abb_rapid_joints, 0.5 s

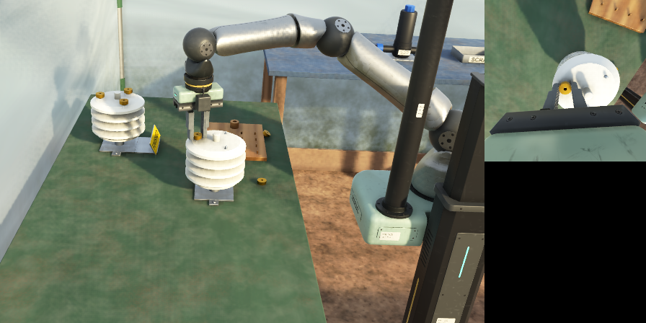R joints -60 58 68 65 -52 87 95, 41 638 164, 0 0 -100, 36 -93 0, 24. Torso joints 495. Base. Camera -1235 608 774, 88 -6 -47, -3 -100 6
MoveAbsJ [-59.5,58.1,68.4,64.6,-52.4,86.9,95.5], vmax, fine, tool0;
g_MoveTo 23.6;
Set_torso [494.8];
Set_base [0.0,0.0,0.0];

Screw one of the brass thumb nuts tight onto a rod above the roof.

MoveAbsJ [-62.5,53.4,58.0,64.5,-43.3,82.8,158.5], vmax, fine, tool0;
g_MoveTo 0.0;
Set_base [-0.1,0.0,0.0];
